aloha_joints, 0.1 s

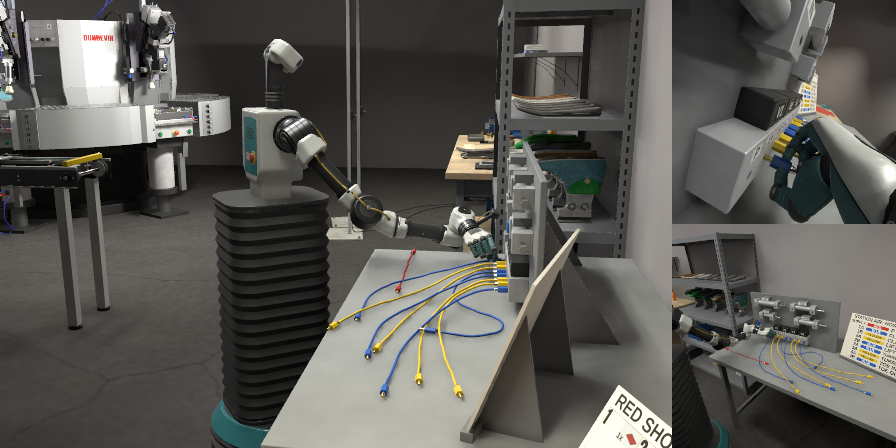R joints 29 31 46 -46 -77 118, 436 -695 56, 10 -61 -79, -43 -74 52, 3, tips 19 33 106, 19 58 108, 6 45 62, -10 43 55, -22 42 50. Torso joints 372. Base. Camera -817 -2355 651, 39 89 -22, 91 -41 -1
[0.510, 0.541, 0.806, -0.805, -1.341, 2.056, 0.03, 0.019, 0.033, 0.106, 0.019, 0.058, 0.108, 0.006, 0.045, 0.062, -0.010, 0.043, 0.055, -0.022, 0.042, 0.050, 0.372, 0.000, 0.000, 0.000]

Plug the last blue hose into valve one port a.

[0.484, 0.544, 0.829, -0.818, -1.318, 2.098, 0.01, 0.019, 0.035, 0.105, 0.019, 0.055, 0.106, 0.006, 0.045, 0.065, -0.010, 0.043, 0.057, -0.021, 0.041, 0.052, 0.373, 0.000, 0.000, 0.000]
